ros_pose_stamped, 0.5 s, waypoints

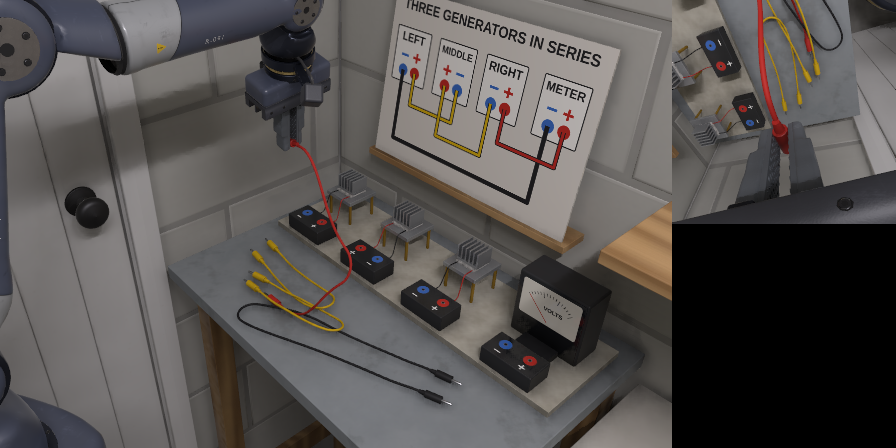R 516 -227 318, 22 12 -97, -84 52 -13, 11. Camera -298 -570 760, 79 26 -56, 32 -95 0
pose: {position: {x: 0.5157, y: -0.2272, z: 0.3185}, orientation: {x: -0.488, y: 0.864, z: -0.002, w: 0.126}}
gripper: {position: 0.0105}

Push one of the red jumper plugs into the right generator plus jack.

pose: {position: {x: 0.5000, y: -0.2260, z: 0.4363}, orientation: {x: -0.495, y: 0.849, z: -0.098, w: 0.157}}
gripper: {position: 0.0000}
